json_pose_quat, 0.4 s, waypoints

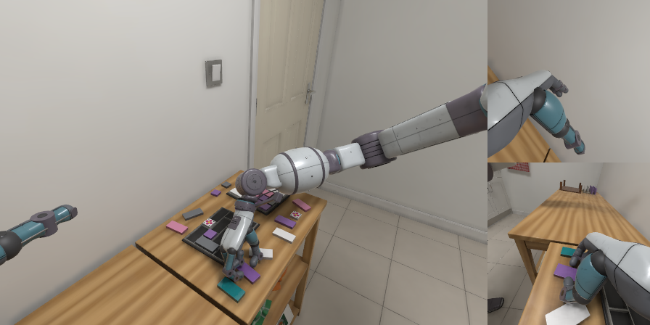R 583 -90 7, -35 18 -92, 45 89 1, 17, tips 24 31 133, 25 84 135, 8 54 93. L 814 227 384, 36 -93 -9, -93 -37 8, 119, tips 21 13 152, 30 -130 154, 6 -130 154. Camera 455 361 596, 27 -85 -46, -95 -31 2
{"right": {"position": [0.583, -0.090, 0.007], "rotation": [0.194, -0.228, -0.953, -0.049], "gripper": 0.017, "thumb": [0.024, 0.031, 0.133], "index": [0.025, 0.084, 0.135], "middle": [0.008, 0.054, 0.093]}, "left": {"position": [0.814, 0.227, 0.384], "rotation": [0.401, 0.626, -0.394, 0.540], "gripper": 0.119, "thumb": [0.021, 0.013, 0.152], "index": [0.030, -0.130, 0.154], "middle": [0.006, -0.130, 0.154]}}

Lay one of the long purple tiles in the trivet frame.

{"right": {"position": [0.583, -0.090, 0.006], "gripper": 0.012, "thumb": [0.024, 0.033, 0.132], "index": [0.026, 0.079, 0.134]}, "left": {"position": [0.814, 0.227, 0.383], "rotation": [0.402, 0.625, -0.394, 0.541]}}
